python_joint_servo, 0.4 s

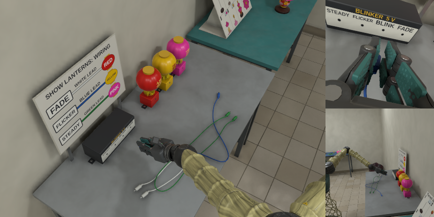R joints 106 -14 -59 116 -6 26 -103, 636 -727 85, 35 -81 -48, -92 -40 0, 11. Torso joints 569. Base. Camera 925 -44 1142, -32 -58 -75, -88 47 1
arm.servo_j([1.850, -0.244, -1.029, 2.023, -0.101, 0.457, -1.791])
arm.gripper.move(0.011)
torso.move(0.569)
base.move(0.000, 0.000, 0.000)

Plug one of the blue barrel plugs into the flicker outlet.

arm.servo_j([1.648, -0.313, -1.125, 1.957, 0.131, 0.557, -1.830])
arm.gripper.move(0.006)
